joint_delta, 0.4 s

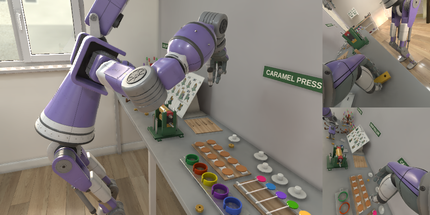R joints 83 81 -30 106 105 -86 -14, 422 -349 394, 1 0 -100, 76 64 0, 37, tips 15 21 124, 23 73 125, 6 73 125, -10 40 66. L joints 87 71 -106 62 141 -69 -125, 363 453 15, 0 0 -100, 5 100 0, 17, tips 15 -30 124, 24 -62 126, 6 -62 125, -10 -40 61. Torso joints 471. Base. Camera -46 -1039 592, 34 87 -35, 93 -36 1

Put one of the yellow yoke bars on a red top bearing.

R499501500500501501499501t500500500i500499500m500501500r500500500 L530530508545471489536485t502484495i498509497m499509497r500499496 B500500500
